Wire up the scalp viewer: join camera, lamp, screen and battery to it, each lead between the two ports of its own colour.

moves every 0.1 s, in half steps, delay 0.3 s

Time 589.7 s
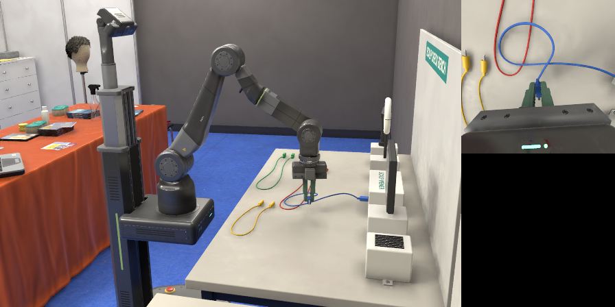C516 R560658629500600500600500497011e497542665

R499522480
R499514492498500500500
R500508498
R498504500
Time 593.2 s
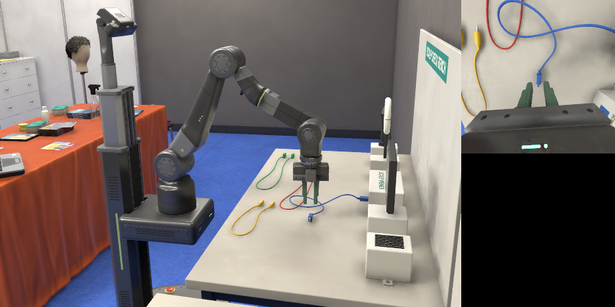C516 R560654618500600500598500481022e497543661

hold
hold
hold
hold
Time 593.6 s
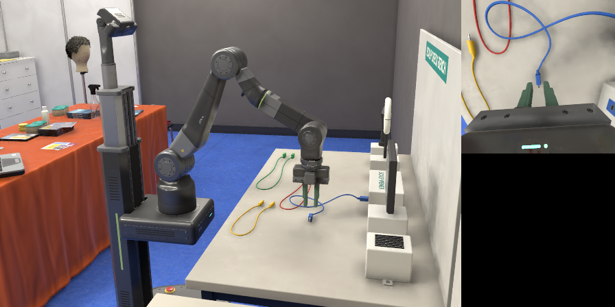C516 R561655617500600500596500473022e498544660

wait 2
R506502499496502490500
R513508496494502479500
R517510495493500473500
R519512495491500473500
R513514496493500481500
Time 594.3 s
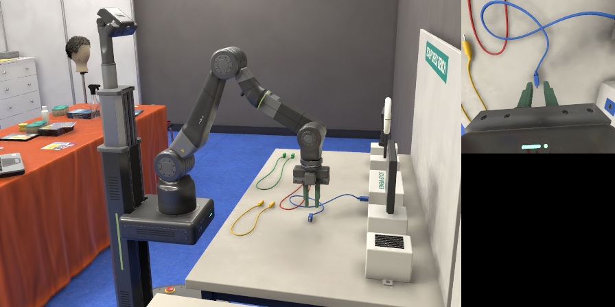C516 R562656617507600498596493473022e496543661

R506514499496500488500
R502512500
R498508502
R498510500
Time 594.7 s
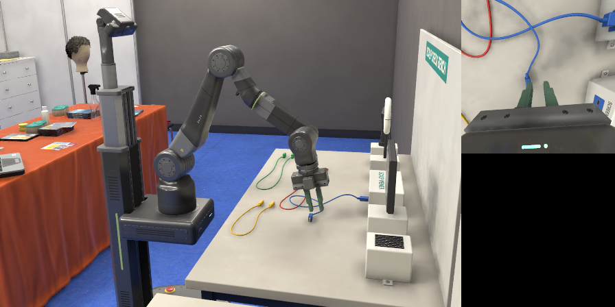C516 R565660616522597494594478474022e495542661

R498510500
R494506503500500502500
R490504504503500506500
R485506505507500517500
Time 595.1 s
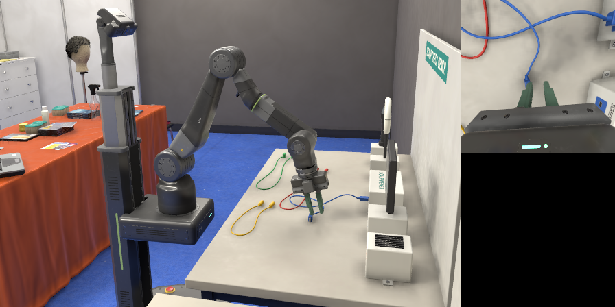C516 R565661616522597494594477474021e496543660

R485508505509500529500
R483508507510500537500
R483510507511500539500
R485510507510500537500
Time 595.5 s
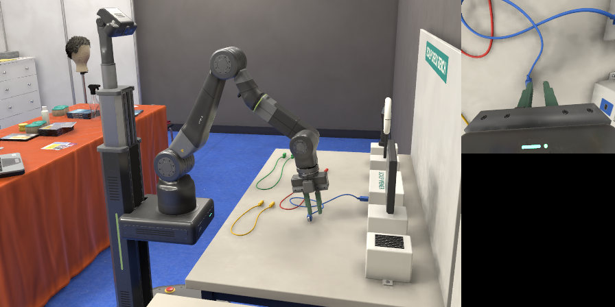C516 R563661617511599497596489473021e499544660

R485510505512500536500
R487512504512504533500
R488512502509508527500
R484508503505512517500
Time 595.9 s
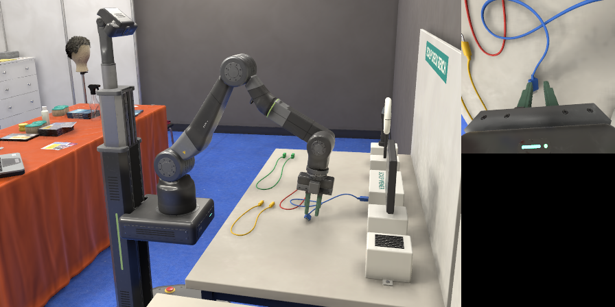C516 R560663618483598505595518473022e508551657

R482502503501516508500
R481500505495514497500
R483500505488508490500
R488500504480502489500
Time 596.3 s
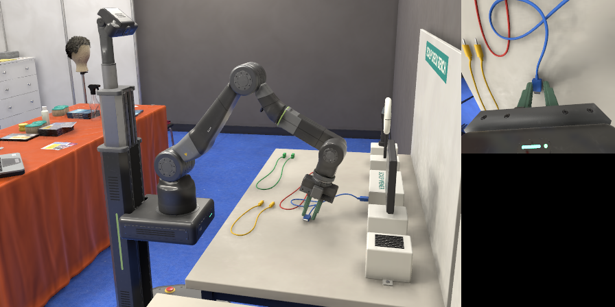C516 R557665618470595511589532466022e512556654

R496502503476498490496
R500502502480498489500
R500500502486498490500
hold
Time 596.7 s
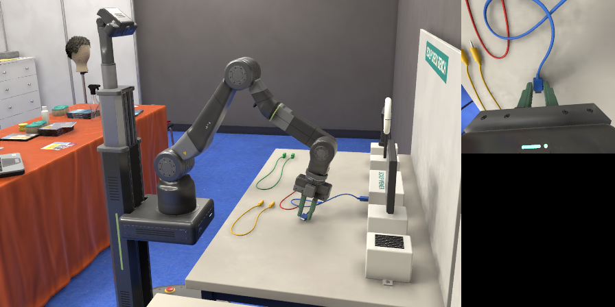C516 R555665619478597500589521460022e508551658

R498500500498500498500
hold
hold
hold
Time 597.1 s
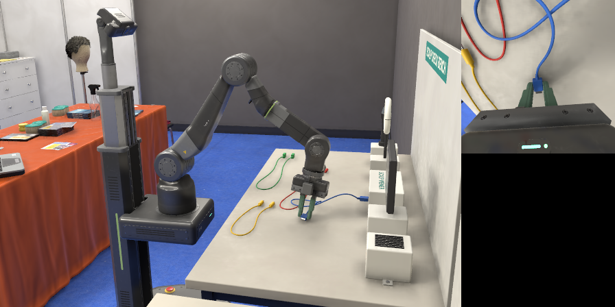C516 R556666619482598494591514460020e506549660

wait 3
R498500500
R498500498
hold
R498500500498500500500
hold
hold
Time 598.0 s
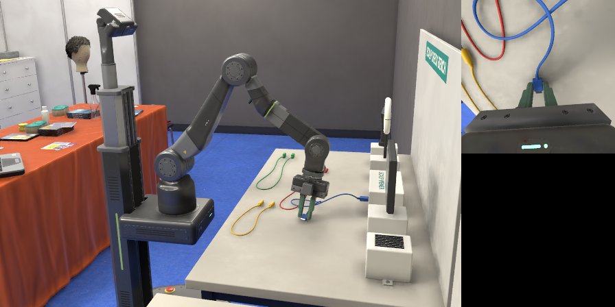C516 R555666618482598494590514460020e506549660

R498502500497500492500
R498506500494500487500
R498508500493500483500
R498508500493500483490
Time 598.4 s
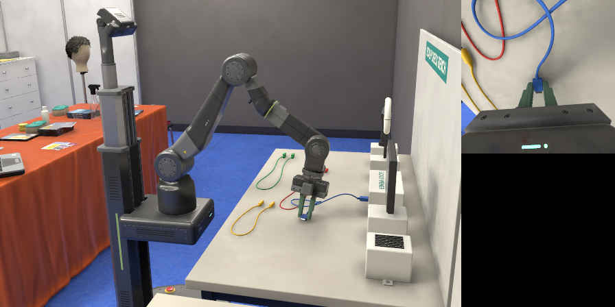C516 R555666618485599491591510459020e505548661

R498506500496500490490
R498504500497500496490
R498504500500500500500
R498502500
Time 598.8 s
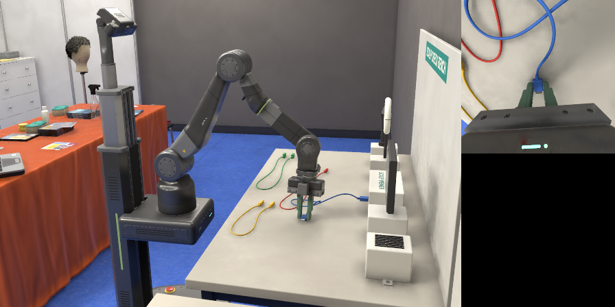C516 R555666618494599488591500459020e502546662

R498484500
R498458500500498500500
R503426495500490500500
R510412488500476500500
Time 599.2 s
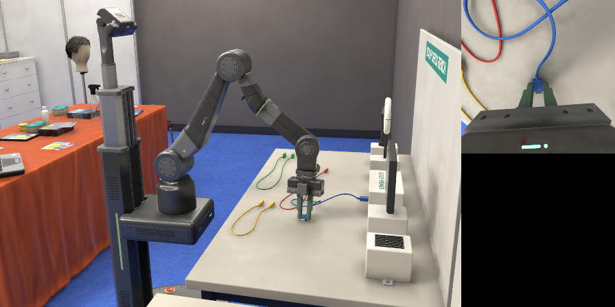C516 R555665618494599488591500459019e501545662

R522432472500452500500
R534464460500430500500
R541486453500420500500
R543496452500416498500
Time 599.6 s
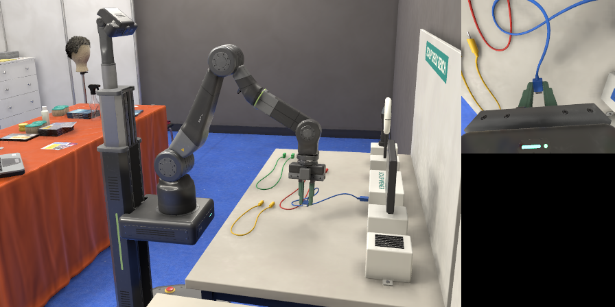C516 R558650615497599487597500478019e494541664

R541498453498414498500
R539498455498414498500
R539498455500414500500
R541500455500414500500
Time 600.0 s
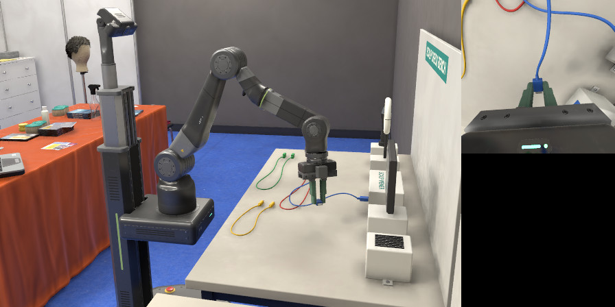C516 R567649605505599488593500538019e498544658

R541500455500416498500
R541506457500422498500
R543526466498444498500
R543544477498470500500
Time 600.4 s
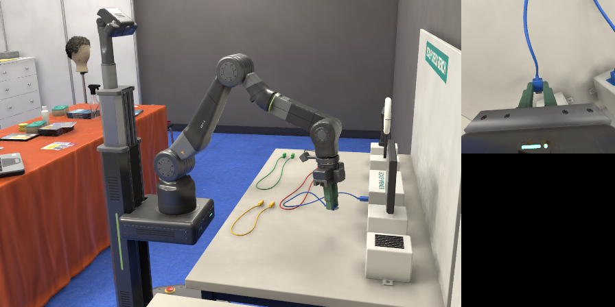C516 R576649595512599493553500585019e504550651

R536536486500488500500
R527520491
R518504497
R510500500
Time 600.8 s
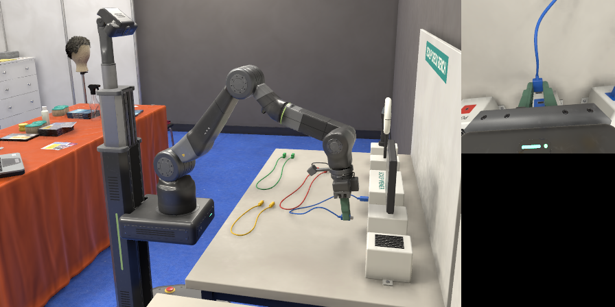C516 R585656590513599497527500596019e512559645

R504498499
hold
hold
R498498502
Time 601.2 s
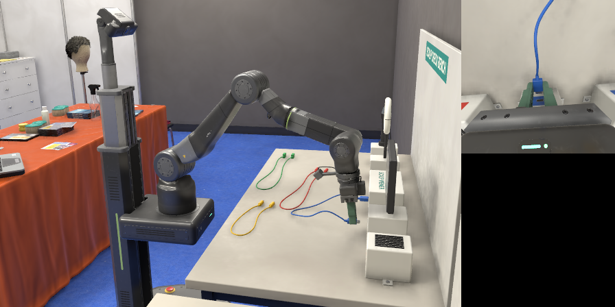C516 R588657589513599497527499596019e514561644

hold
hold
hold
R499496504
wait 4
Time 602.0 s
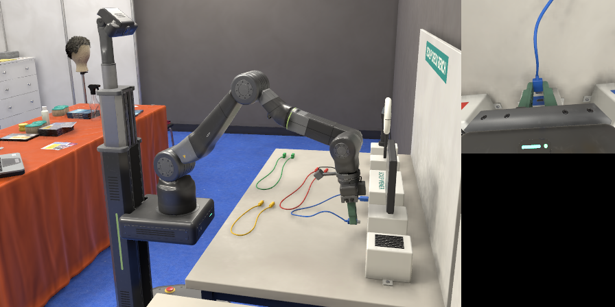C516 R588657589513599497527499596019e514561645

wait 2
R481498505
R462500513
R438506519
R424514521
R432526518
